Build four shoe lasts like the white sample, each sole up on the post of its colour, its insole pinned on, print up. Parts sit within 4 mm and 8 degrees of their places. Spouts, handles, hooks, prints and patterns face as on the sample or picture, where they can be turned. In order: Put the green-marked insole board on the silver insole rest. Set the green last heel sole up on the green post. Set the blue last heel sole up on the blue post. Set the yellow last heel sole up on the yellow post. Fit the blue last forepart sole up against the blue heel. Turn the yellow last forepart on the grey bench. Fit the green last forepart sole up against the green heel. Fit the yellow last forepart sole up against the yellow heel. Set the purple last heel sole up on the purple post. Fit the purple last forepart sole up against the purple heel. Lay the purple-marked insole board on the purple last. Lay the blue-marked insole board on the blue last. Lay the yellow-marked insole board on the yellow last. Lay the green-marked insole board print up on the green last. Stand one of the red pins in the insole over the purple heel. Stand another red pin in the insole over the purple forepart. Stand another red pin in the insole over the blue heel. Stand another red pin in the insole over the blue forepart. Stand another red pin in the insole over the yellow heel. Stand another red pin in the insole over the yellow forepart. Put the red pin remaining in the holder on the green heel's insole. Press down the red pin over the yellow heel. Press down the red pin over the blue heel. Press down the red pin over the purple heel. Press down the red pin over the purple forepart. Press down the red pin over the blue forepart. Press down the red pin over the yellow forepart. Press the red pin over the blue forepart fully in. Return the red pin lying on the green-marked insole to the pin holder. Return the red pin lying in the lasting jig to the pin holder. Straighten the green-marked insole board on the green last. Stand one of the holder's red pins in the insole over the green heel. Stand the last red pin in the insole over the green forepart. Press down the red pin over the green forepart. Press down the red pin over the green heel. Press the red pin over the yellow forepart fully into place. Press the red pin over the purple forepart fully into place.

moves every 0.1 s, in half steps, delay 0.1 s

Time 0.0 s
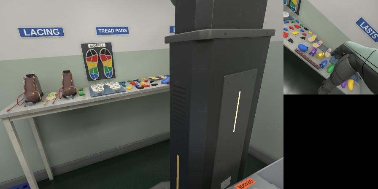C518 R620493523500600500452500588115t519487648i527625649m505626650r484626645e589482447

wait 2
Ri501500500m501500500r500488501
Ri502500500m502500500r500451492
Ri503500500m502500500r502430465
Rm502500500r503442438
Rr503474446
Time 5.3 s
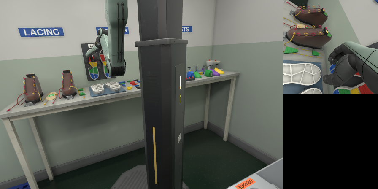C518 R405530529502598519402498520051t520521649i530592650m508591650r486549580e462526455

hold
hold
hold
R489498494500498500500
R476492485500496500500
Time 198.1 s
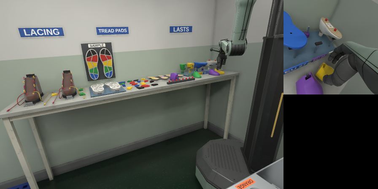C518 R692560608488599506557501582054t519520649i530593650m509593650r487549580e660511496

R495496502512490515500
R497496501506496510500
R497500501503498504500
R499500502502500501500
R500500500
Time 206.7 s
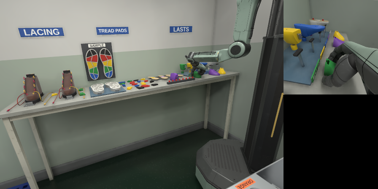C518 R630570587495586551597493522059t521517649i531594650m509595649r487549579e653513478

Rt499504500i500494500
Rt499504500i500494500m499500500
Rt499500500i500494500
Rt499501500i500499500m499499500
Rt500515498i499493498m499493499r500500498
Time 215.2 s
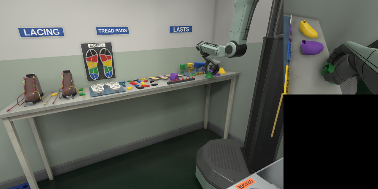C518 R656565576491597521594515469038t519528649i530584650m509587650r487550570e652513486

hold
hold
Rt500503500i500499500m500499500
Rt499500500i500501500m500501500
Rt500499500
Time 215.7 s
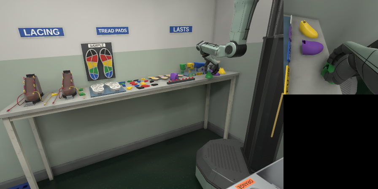C518 R656564576491597521594515469038t519528649i531583650m508586650r487550570e652513486

Ri500501500m500502500
Rt500499500i500501500
Rt500498500i500502500m500502500
Rt500494500i500507500m500505500r500500501
Rt500491500i500509500m500508500r500499505
Ri500508500r500499506
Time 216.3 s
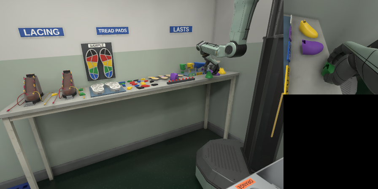C518 R656565576491597521594515469045t519525649i531587650m508590650r487550570e652513486

Rm500503500r500499506
Rt501498500r500499505
Rm500499500
hold
hold
hold
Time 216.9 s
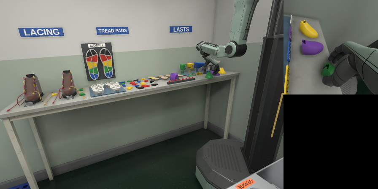C518 R656565576491597521594515469059t520517649i531595650m508596650r487548579e652513486

R500488500
R498474499
R498466499499496502500
R501462498498490504500t500498500i500501500m500501500
R503468499496478507500t500495500i500505500m500505500
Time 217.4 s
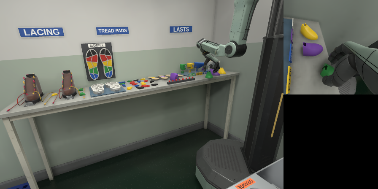C518 R656560576490597521594516470059t520517649i531595650m508595650r487548579e652513486

R503478499494464511500t500492500i500508500m500508500
R501480498489454512500t500494500
R501478498485448515500
R500476500485446515500
R500476500486446513500
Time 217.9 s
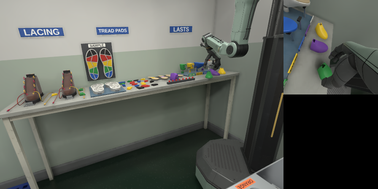C518 R655552574473596504596527508074t519510649i531603650m508603650r487548579e653513484

R501480498488446514500
R501482498491444513500
R498486499493444514500
R496490498493444514500
R497494496494444515500
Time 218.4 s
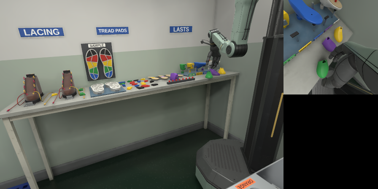C518 R655547573465591478575541551075t519509649i531603650m508603650r487548579e654513486

R499498497497444514500
R497500496502444513500
R496502495507444513500
R495502493512446511500
R496500491515446510500
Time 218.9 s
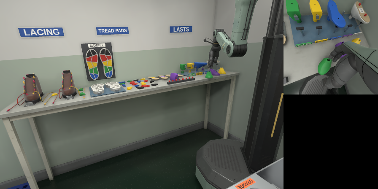C518 R654546571471587461533547582075t519509649i531603650m508603650r487548579e655513488

R496500491518446509500
R496502491521448507500
R496504491524450506500
R495508488528450503500
R495512488531450501500
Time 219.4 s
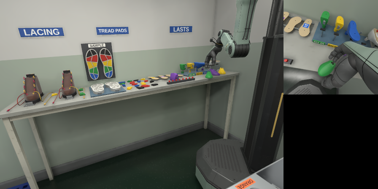C518 R653547569484593468484530594075t519509649i531603650m508603650r487548579e655513481

R496514487534454500500
R495516484536456496500
R495518484539458494500
R495518484540460492500
R495518484542464488500
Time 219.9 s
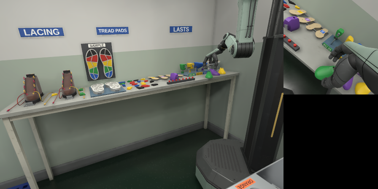C518 R652552567496600497445500583075t519509649i531603650m508603650r487548579e651513467

R495518484542468484500
R495520484544472480500
R495520484543476478500
R495522484542478477500
R497522485541482474500
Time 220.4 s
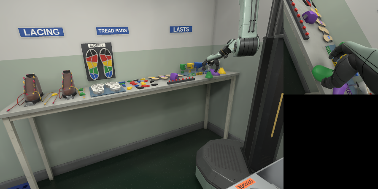C518 R651556564509592538423482561075t519509649i531603650m508603650r487548579e643509449

R496520487538486475500
R497516489529490479500
R497510494519496485500
R499506497509498491500
hold
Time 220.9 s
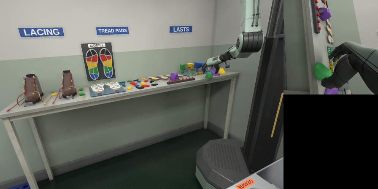C518 R651560562520576562414483548075t519509649i531603650m508603650r487548579e638503437

R500500500
hold
hold
R502508505
R504518513
R505530521
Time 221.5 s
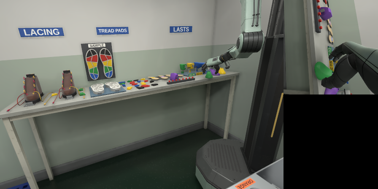C518 R651561563520575563414483548075t519509649i531603650m508603650r487548579e638503437

R507536526
R508534524
R507530522t500501500m500499500
R504522513t500505500i500496500m500496500
R503512508m500495500
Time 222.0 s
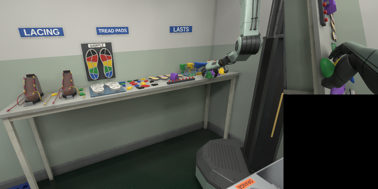C518 R653570569520575562414483548074t519510649i531603650m508603650r487548579e642507444

Rt500504500i500496500m500495500
Rt500504500i500495500m500495500
Rm500495500
Rt500504500i500495500m500495500
R500502500t500499500i500495500m500494500
Ri500495500m500500499
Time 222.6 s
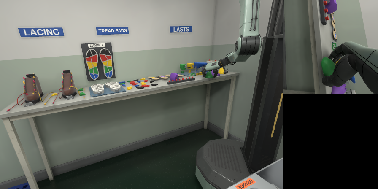C518 R653571570520575563414483548061t520516649i531597650m508595650r487548579e642507445

Rt500506500i500498500m500498499
Rt501516498i500495499m500495498r500500497
Rt501523497i500492499m500490498r500500496
Ri500490499
Rt501521497i500488499m500488498r500500497
